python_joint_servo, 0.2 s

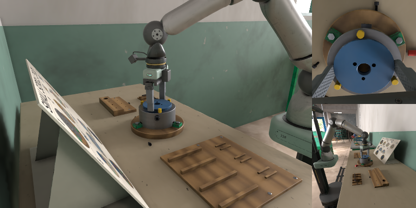R joints 33 32 10 87 -6 62 30, 550 -247 94, 0 0 -100, -79 -62 0, 99. Torso joints 451. Camera 905 367 348, -47 -82 -35, -86 50 -2
arm.servo_j([0.568, 0.559, 0.167, 1.510, -0.099, 1.083, 0.524])
arm.gripper.move(0.099)
torso.move(0.451)

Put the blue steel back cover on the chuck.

arm.servo_j([0.568, 0.560, 0.167, 1.511, -0.099, 1.081, 0.524])
arm.gripper.move(0.089)
